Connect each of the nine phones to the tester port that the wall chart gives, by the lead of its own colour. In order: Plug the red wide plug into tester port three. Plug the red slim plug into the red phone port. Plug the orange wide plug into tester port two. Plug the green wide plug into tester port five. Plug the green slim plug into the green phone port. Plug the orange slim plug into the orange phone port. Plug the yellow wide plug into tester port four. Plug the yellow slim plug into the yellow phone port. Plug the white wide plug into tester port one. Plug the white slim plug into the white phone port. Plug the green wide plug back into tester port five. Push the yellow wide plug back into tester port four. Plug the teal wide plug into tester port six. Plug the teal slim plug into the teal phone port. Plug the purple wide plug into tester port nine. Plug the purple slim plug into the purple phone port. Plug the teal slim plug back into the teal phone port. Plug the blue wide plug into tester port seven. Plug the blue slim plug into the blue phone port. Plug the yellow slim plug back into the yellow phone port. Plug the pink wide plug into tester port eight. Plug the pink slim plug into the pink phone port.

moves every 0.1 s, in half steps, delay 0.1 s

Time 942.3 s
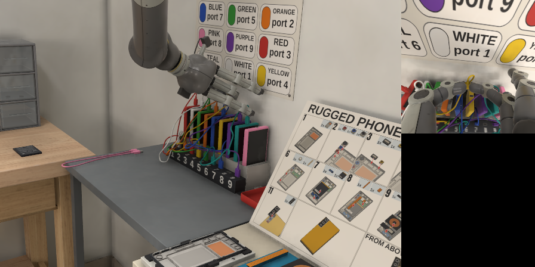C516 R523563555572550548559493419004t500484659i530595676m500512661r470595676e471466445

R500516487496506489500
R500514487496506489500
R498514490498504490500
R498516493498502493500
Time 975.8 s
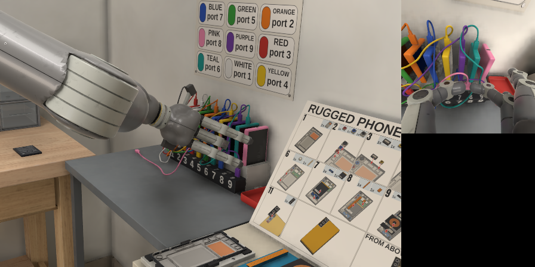C516 R518589531579545541550492414007t500483659i530595677m500513661r470595676e467534407

R519520493i500499500m500475484r500499500
R511514494t500515490m500478486r500499501
Rt500512492i500497501m500483490r500497502
Rt500510494m500487493r500497501
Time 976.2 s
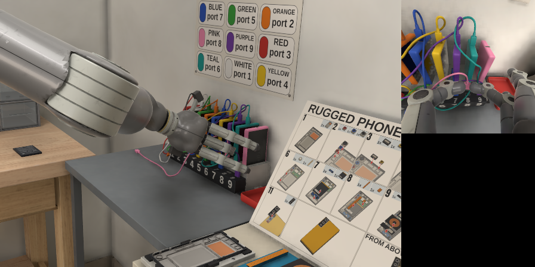C516 R522592531579545541550491414006t500483660i530593677m500513660r470594677e467533407

Ri500499500r500499500
Ri500501500r500501499
R503506497502494501500
R507516492505486504500
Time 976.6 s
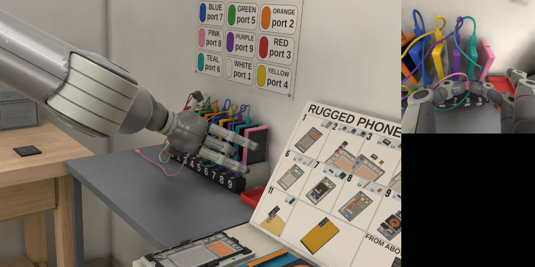C516 R522593531578546542551492414006t500483660i530593677m500513661r470593677e467533407

R508520491506484505500t500511493i500501499m500485491r500502499
R507518492505484504500t500513492m500482489
R502520494503486505500t500514491m500480488
R501520496503488505500t500516490m500478486
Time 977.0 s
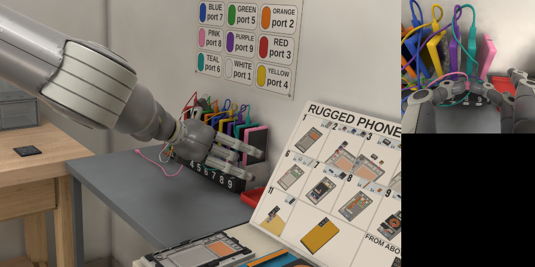C516 R523597529572546552560496420006t500483660i530594676m500513661r470594676e467529402

R501514498t500515491m500479487
Rt500513492i500499501m500482490r500498501
Rt500510494i500498501m500486493
Ri500499501r500499501
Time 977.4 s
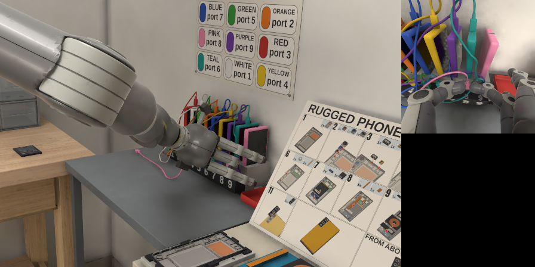C516 R524599529569547555564498423006t500483660i530594676m500513661r470594676e467528400

Rm500486492
R500502500i500501500r500501500
R500504500
R500506500
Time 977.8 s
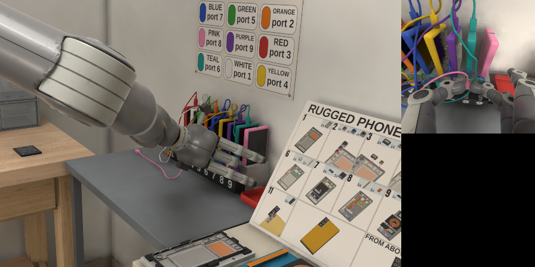C516 R524600529569547555564498423006t500483660i530594677m500513661r470594677e467528400

R500506503
R500506503
R502506501
Ri500500499e497508497
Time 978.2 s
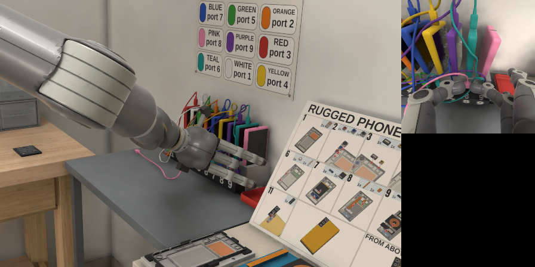C516 R524601529569547555564498423006t500483659i530594677m500513661r470594677e467529401

R502504501t500512493m500483490
Rt500513492m500480488
Rt500515491i500501500m500478486
Rt500517489m500475483
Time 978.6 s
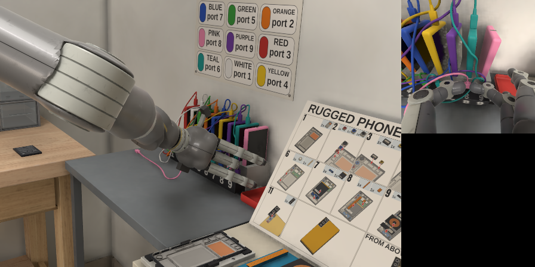C516 R524601529569547556564498423006t500483659i530594676m500513661r470594677e466530401

R500500500t500518488m500473482
R500496500
R503494500497502503500m500474482
R502494501492504509500t500515491i500498501m500479487r500498500
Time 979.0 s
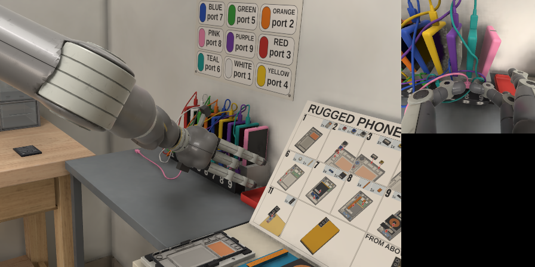C516 R524600529569547555563498423006t500483660i530595676m500513661r470594677e467529401

R500496503488504511500t500512493i500496502m500484491r500496501
R499498502487506512500t500511493i500497501r500498500
R500500500492504509500t500513492i500500499m500482489r500501500
R500502500t500515491i500502499m500479487r500503499
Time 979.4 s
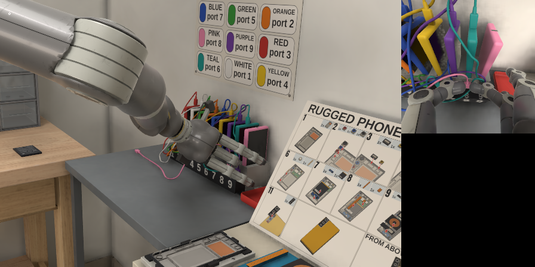C516 R524600530566557549561497421006t500483660i530591678m500513661r470591677e470522405

R500504500499500502500t500513492i500501500m500482489r500501500
R500504500t500510494m500486492
hold
R500502500i500501500r500501500
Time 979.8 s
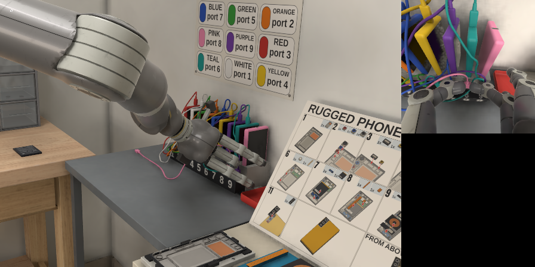C516 R524601529566558548561497421006t500483660i530593677m500513661r470593677e471520406

Ri500501499
hold
Rt500512493i500501499m500484491r500501499
Rt500514491m500480488
R499502502t500515490m500478486
Rt500517489m500476484
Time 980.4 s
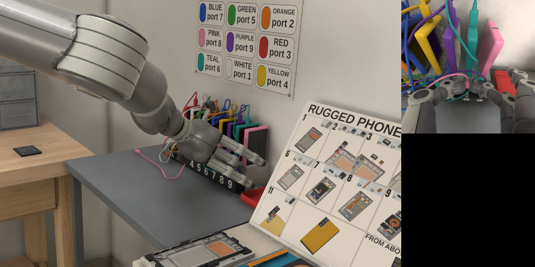C516 R524601529566558548561497421006t500483660i530594676m500513661r470594676e471520406

R499504502t500518488m500474482
R500506500m500473482
R500508500t500519487
R500510500
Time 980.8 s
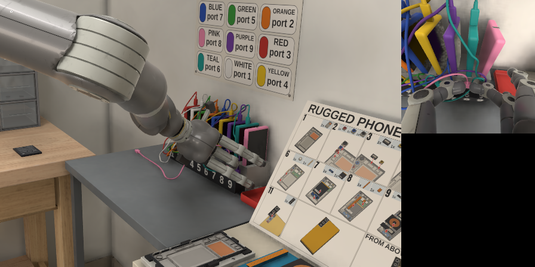C516 R524601530566558548561497421006t500483660i530594676m500513661r470595676e471521406

R500512500
R502514501
R502518501
hold
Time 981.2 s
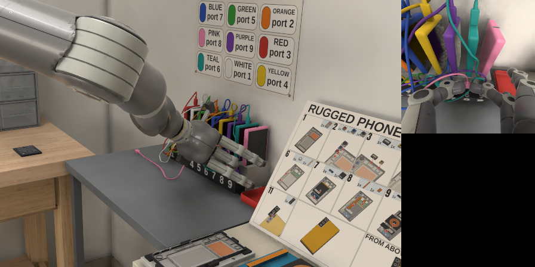C516 R524601530566557549561497421006t500483660i530594676m500513661r470595676e471521406

R500518500
hold
hold
hold
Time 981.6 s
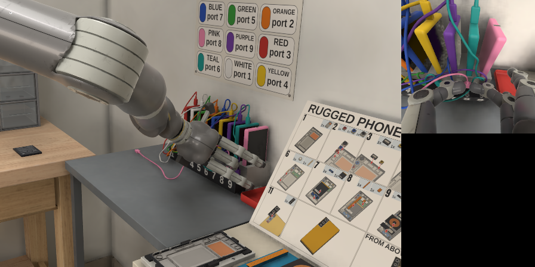C516 R524602530566557549561497421006t500483660i530594676m500513661r470595676e471522406

R502516501
hold
R502518501
hold
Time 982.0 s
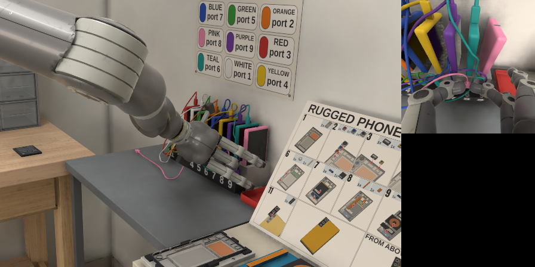C516 R524602530566557549561497421006t500483660i530594676m500513661r470595676e471522406

hold
R503520500
R504522498
R503522500
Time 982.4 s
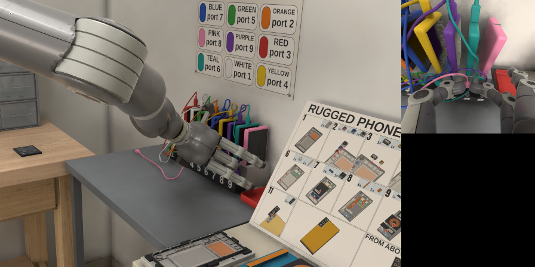C516 R524603529566557549561497421006t500483660i530594676m500513661r470595676e471522407

R503518500
R503520500
R503522500
hold
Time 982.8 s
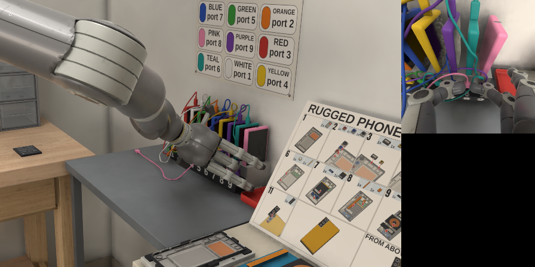C516 R524603529566557549561497421006t500483660i530594676m500513661r470595676e471522406

hold
hold
R503522500500502503500
R503522500502502504500
R503522500502500504500
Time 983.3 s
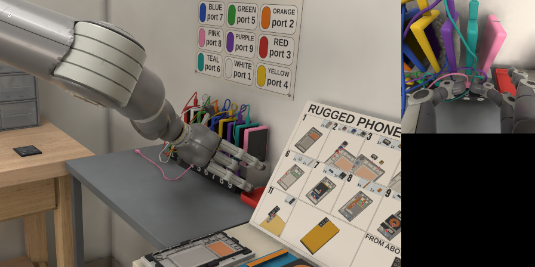C516 R524603529566557549560499420006t500483660i530594676m500513661r470595676e470523406

hold
R503520500500500503500
hold
hold
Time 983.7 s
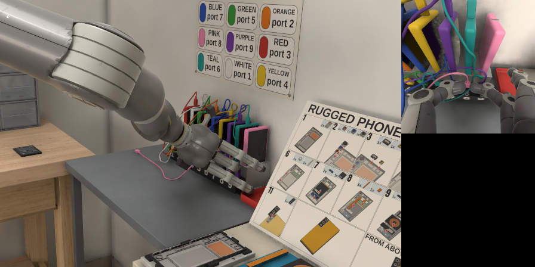C516 R524603529565557550561500420006t500483660i530594676m500513661r470596675e470523405

R502510501t500517489i500503499m500475484r500502500
R500504500t500509493i500514493m500486491r500510495e498502499
R499502502t500500497i500519489m500500497r500516491e498504499
Rt500497499i500521487m500505499r500521487e500502503
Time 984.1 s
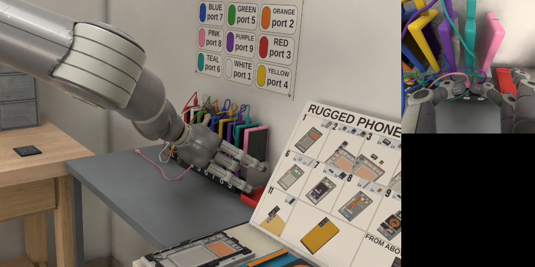C516 R524603529565557550560500420006t500483660i530602673m500513661r470601673e470523405

Rt500497498i500518487m500506499r500519487
R498498499t500497500i500512491r500513490
R491488489m500502501
R477478480
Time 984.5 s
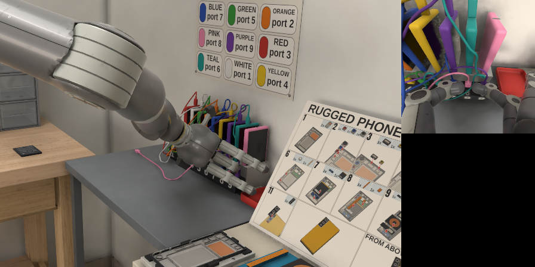C516 R523603529565558550560501420014t500480658i530623658m500518660r470623659e470523405

R467470474m500499500
R458466472e490486462
R451462468497494500500e488476456
R445460469496486502500
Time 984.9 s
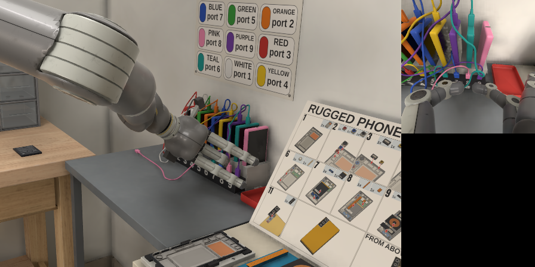C516 R515596523565558550561500421015t500480658i530624657m500518660r470624657e468520398

R453468475490472502500
R464478487485456503500
R467484493482448506500
R468484494482446506500
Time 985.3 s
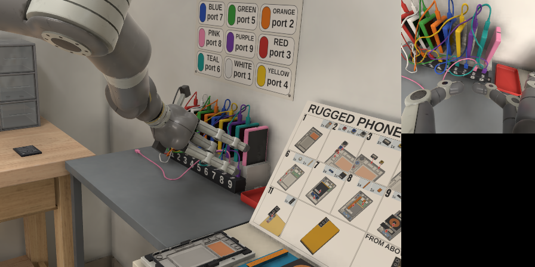C516 R505590519550563559579495439014t500480658i530624657m500518660r470624657e468503391

R467482495482446506500
R467482495482446506500
R467484498482446506500
R467482501480446504500
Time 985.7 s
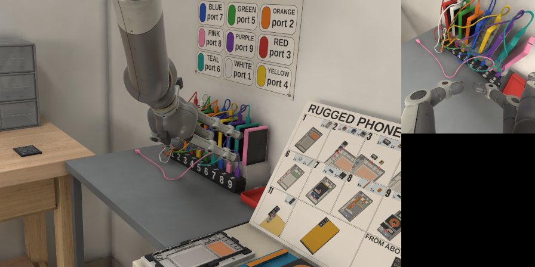C516 R496587517523573565597492475014t500480658i530624657m500518660r470624657e468473399

R468482504480446504500
R471484506480446504500
R472486511480446504500
R471488515482446503500
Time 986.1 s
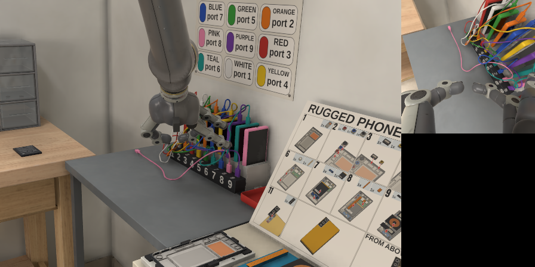C516 R489584518496581558598493517014t500480658i530624657m500518660r470624657e465451421

R470492516485448495500
R469494518490448487500
R469494521493446481500
R471496525493448481500
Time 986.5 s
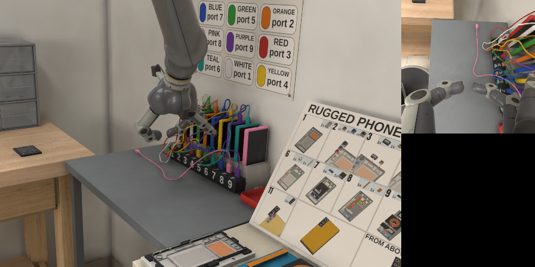C516 R481582521481587545583490554014t500480658i530624657m500518660r470624657e462445438

R472500529494448482500
R472502529494448482500
R472502529494450482500
R471500531494450482500
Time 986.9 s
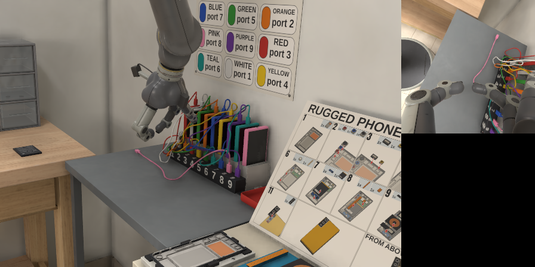C516 R475582527478592533553483583014t500480658i530624657m500518660r470624657e459443448

R471500533494450482500
R473502532496450480500
R471502531496450480500
R471502531494448482500
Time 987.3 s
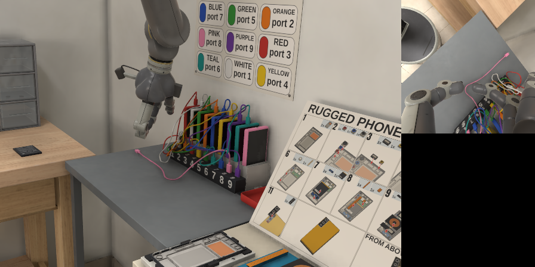C516 R469583534481596521514481597014t500480658i530624657m500518660r470624657e455442460

R474504533493448481500
R476504534494450479500
R474504533496450480500
R477504530496450483500
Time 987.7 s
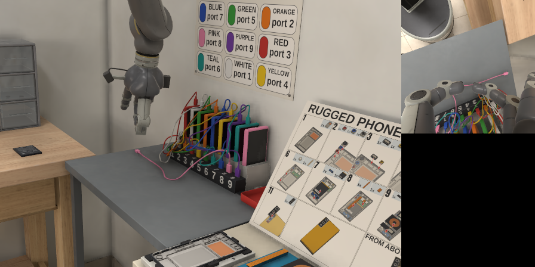C516 R463584541489599511472486595014t500480658i530624657m500518660r470624657e449441471

R480506533502450486500
R482508537509450489500
R483508535515450492500
R486508535518450494500
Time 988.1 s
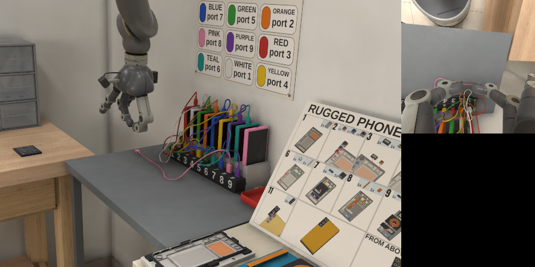C516 R459585549494599511436488576014t500480658i530624657m500518660r470624657e446442478

R487510536518450497500
R491512538518450497500
R493512539520448499500
R493512539520448499500
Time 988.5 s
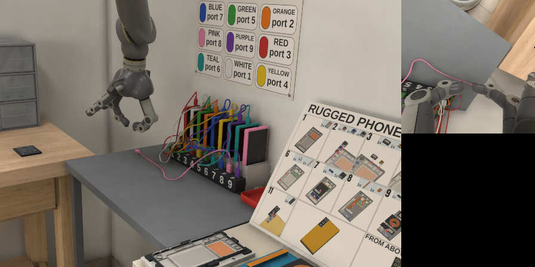C516 R456588557491597522412482543014t500480658i530624657m500518660r470624657e452448475

R495512540520450496500
R495512540520450496500
R492512540520450499500
R495514540520450499500
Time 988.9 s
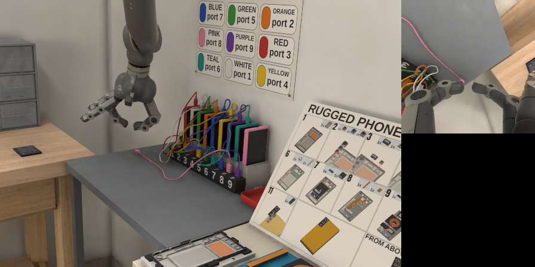C516 R454590566482594530402481502014t500480658i530624657m500518660r470624657e460459471

R497514540518450497500
R496514541518450497500
R500520543517458499500
R508528543514466499500
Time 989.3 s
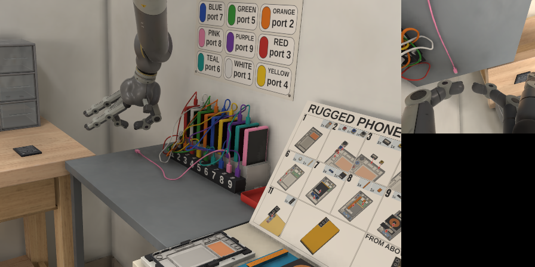C516 R453594576471590533409485462014t500480658i530624657m500518660r470624657e467476470

R516542546507482498500
R522554545
R515554529501500498500
R506544511
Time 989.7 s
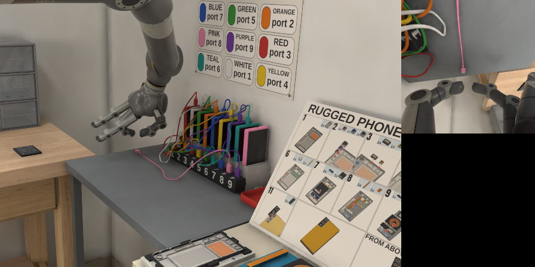C516 R457604585468589533414487451014t500480658i530624657m500518660r470624657e466491477

R503524500
hold
hold
hold
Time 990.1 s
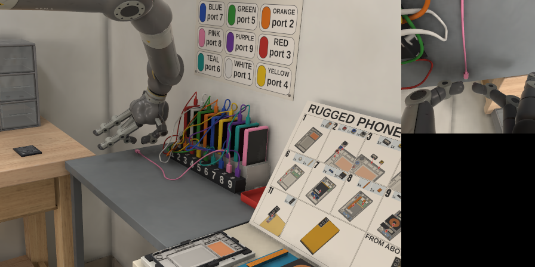C516 R457608586468589534414488451014t500480658i530624657m500518660r470624657e465496479

R502514501499498502500
R500528503496496502500t500502499i500499501m500497499r500499501
R500528503497496500500t500501500i500500499m500500501r500500499
R502520501t500502499i500499500m500497499r500499500
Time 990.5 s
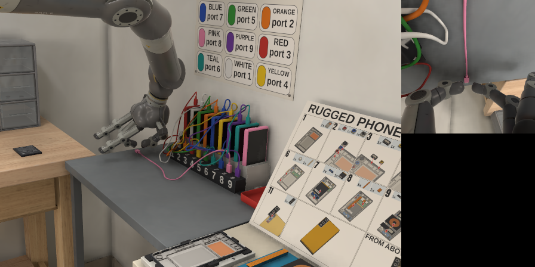C516 R458612586467589532415486449013t500480658i530624658m500517660r470624658e464499480

R500514500500500500500t500501500i500502498m500500501r500502498
R500514500i500503497r500503497
Ri500503497r500503497
Ri500505496m500501500r500505496
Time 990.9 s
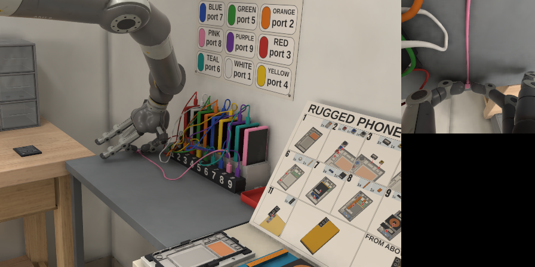C516 R458616586466589531415486449011t500481658i530621661m500516660r470621660e464503482

hold
Ri500505496r500505496
Rt500504500m500495500
R500502500t500505500
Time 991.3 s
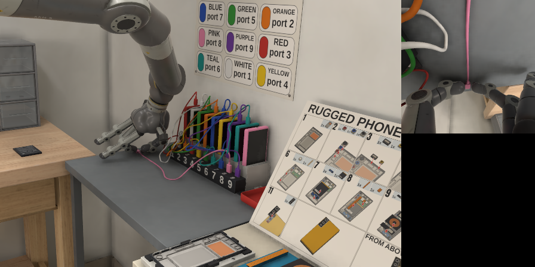C516 R458615586467589531415486449012t500481658i530624658m500517660r470624658e464503482

Rm500495500
Rt500504500m500495499
Rt500501499i500499500m500495498r500499501
Rt500502498i500497502m500494496r500497503
Rt500503498i500495504m500493496r500496503
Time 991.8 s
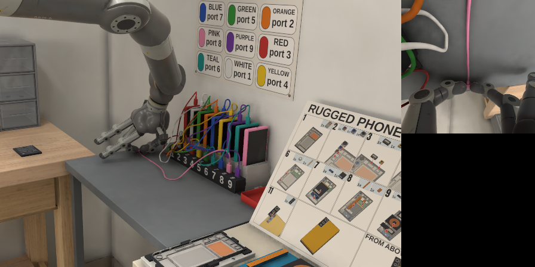C516 R458615586467589531415486449005t500485658i530624658m500513661r470625657e464503482

Ri500495504m500493496r500496504
R501500498t500504498i500495504m500492496r500496503
R500492500t500505498i500494505m500491496r500494505
R500484500
